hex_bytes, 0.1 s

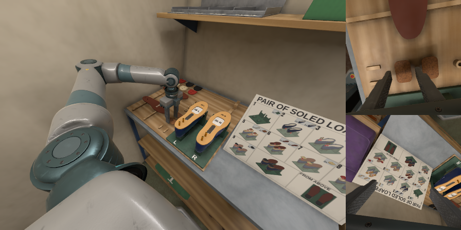R 406 154 31, 14 84 52, -97 0 26, 128. L -7 496 490, 0 100 0, 68 0 73, 56. Base. Camera 541, 0 69 72, 100 0 0

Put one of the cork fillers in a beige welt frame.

8008008008008008000007FB8098278008008008FD800800800
